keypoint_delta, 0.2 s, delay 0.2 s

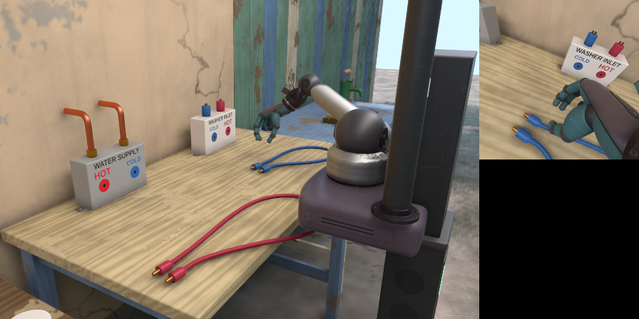R 86 416 1372, -22 94 -26, -82 -4 57, 27, tips 15 26 124, 24 68 125, 6 68 125, -10 40 66, -21 39 59. Base. Camera 521, 0 34 94, 100 0 0

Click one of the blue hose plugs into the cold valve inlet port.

R493546479492500498493500513t500499500i500500500m500499500r500500501l500500500 B500500500
